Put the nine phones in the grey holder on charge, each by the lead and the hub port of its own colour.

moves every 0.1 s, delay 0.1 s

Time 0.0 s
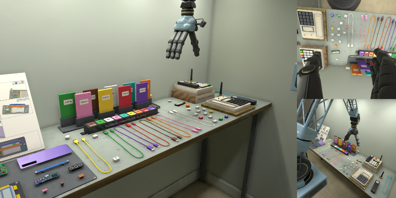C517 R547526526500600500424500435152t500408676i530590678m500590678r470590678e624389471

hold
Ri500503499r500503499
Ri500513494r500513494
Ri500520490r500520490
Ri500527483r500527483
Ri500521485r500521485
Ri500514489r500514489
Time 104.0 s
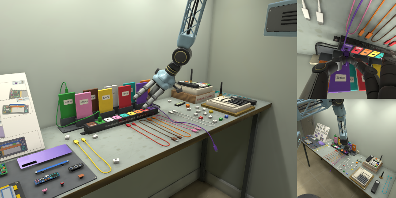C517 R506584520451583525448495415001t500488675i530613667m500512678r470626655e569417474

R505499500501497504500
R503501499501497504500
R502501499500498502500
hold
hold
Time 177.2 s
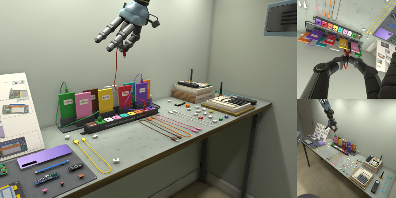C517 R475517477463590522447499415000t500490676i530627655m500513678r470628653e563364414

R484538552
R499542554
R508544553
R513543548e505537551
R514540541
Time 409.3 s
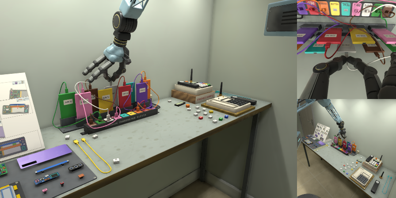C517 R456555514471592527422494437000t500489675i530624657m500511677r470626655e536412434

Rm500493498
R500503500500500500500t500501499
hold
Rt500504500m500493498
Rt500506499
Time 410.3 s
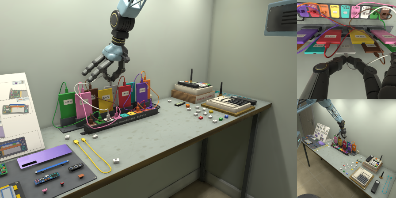C517 R456555515476595521422494438000t500489675i530624657m500511678r470626655e536415435

R501504500499500499500t500501499m500495498
Rm500494497
Rt500502498m500492497
R500504501t500503498m500492497
Rt500504498
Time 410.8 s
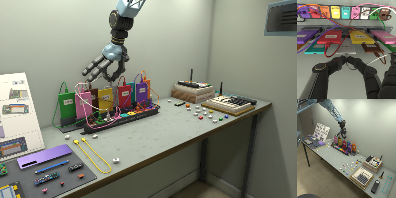C517 R456555515477595520422494438000t500488675i530624657m500511677r470626655e535416436

Rt500505499m500492497
hold
hold
R502505500500500501500
R502507501500500502500
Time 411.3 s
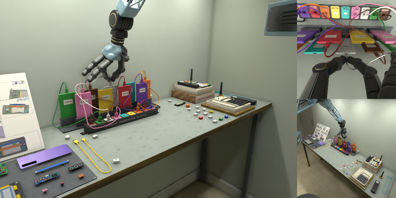C517 R455555515477595520422494438000t500489675i530624657m500510677r470626655e535417436

R502508501
R501509500
R500509500
R501510500t500501500m500496499
Rm500495499
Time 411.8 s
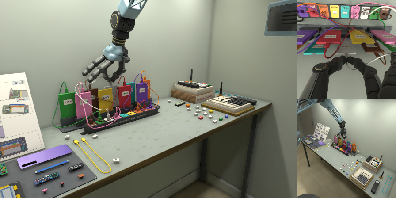C517 R456556515474594520422493438000t500489675i530624657m500511677r470626655e536416437

Rt500502500m500495500
Rm500495500
Rt500503500
Rm500494499
hold
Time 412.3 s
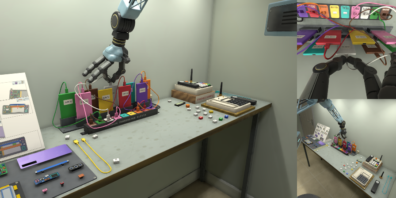C517 R456556515474595520422492438000t500489675i530624657m500511678r470626655e536416437

R501506500
R501503500
R500500500
R500499500
Rt500501499m500497498
Rt500502497
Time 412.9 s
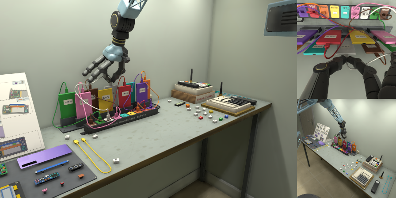C517 R456556515475595520422493438000t500488676i530624657m500511678r470626655e536416437

Rt500503496
Rt500496498m500504500
Rt500495498m500504499
Rm500504499
Rt500491501m500504499
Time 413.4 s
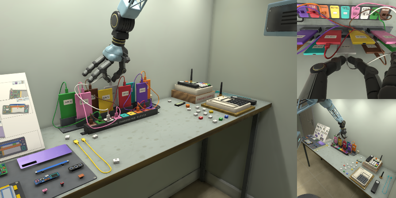C517 R456556515475595520422493438004t500486673i530624657m500513677r470626655e536416437

Rt500488502m500505500
Rt500488503m500506501
Rt500490502m500507501
Rm500506501
Rm500506501
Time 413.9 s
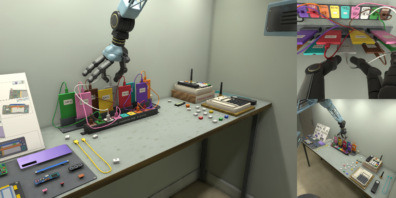C517 R456556515475595520422493438027t500472676i530624657m500522677r470626655e536416437

Rm500506500
Rm500504500
hold
hold
R502494499
R504488497
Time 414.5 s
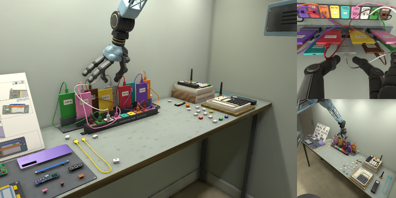C517 R456556515475595520422493438035t500470676i530624657m500528678r470626655e536416437

R506480495
R507476495e504480492
R506475495e505479491
R506478495e505482493
R504487497e503489496
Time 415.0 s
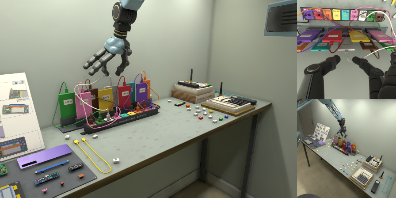C517 R458546513475595520422493438035t500469676i530624657m500528678r470626655e539407434

R502495500e501497499
Re500501500
hold
R501499498t500484498m500517498r500498502
R502499486499500500500t500487492m500513492
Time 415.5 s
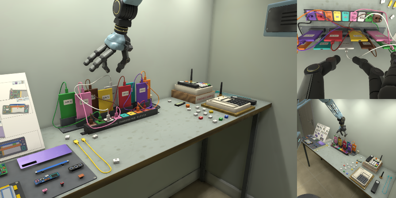C517 R459543512475595520422493438035t500469676i530624657m500528678r470626655e540404433

R502500472498499499500t500494487m500506487r500499501
R503500457498498498500t500503484m500496485
R503501447498497496500t500508489m500493490e494484471
R502506442497496495500m500491495e492488469
R499510440496495495500m500490499e491494473
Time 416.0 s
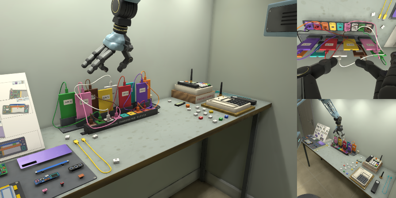C517 R460543499476596517423493436049t500462662i530624657m500535663r470625657e539398426

R495518442495494495500t500502499m500489499e488503476
R492522444495494495500t500503501m500495500e485510478
R489528446494494494500t500505502m500495500e483518481
R487532448494494494500t500506501
R485534451495494495500m500497500
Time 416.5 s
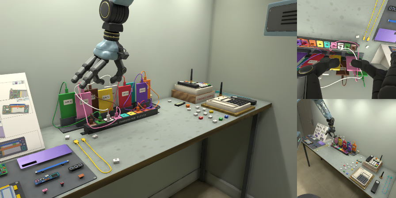C517 R458553465485599507430494429028t500470658i530624657m500522660r470625657e533400413

R485535452495494496500t500504500
R483536454495494496500t500504500
R481538456495495497500t500501500e482537487
R478541461496496497500t500502498i500499501m500496498r500498502
R475542468496496498500t500501499i500501500m500499500r500500501
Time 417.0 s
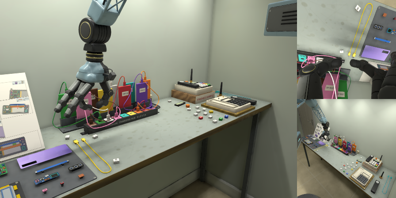C517 R450572441493600498437494423020t500476658i530624657m500519660r470625657e523416405

R471539489t500502499i500500501m500498499
R469534510t500502501i500501500m500502501
R473526521r500501499
R480517521500500501500
R489507515
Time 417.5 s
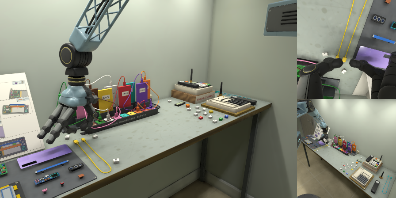C517 R435591436496600494440493421017t500478658i530624657m500518660r470623658e517444406

hold
R500499501
hold
hold
hold
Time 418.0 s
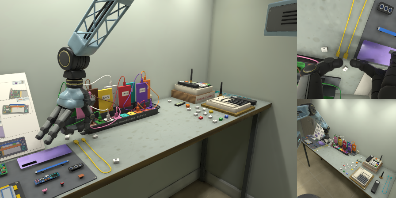C517 R433593440495600494440492421017t500479658i530625657m500519660r470623658e517449408

R499507501t500498500m500502500
R498515501500499500500
R499520501m500502500
R499516500
R501513500
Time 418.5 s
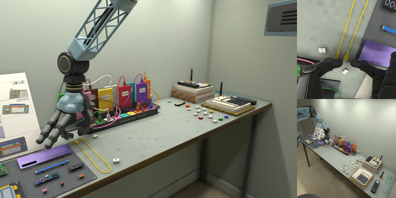C517 R432598440496600494440493420020t500477658i530625657m500521660r470623658e517455409

R500510500
R500509501
R500507500t500499500
Re499506498
Rt500497502
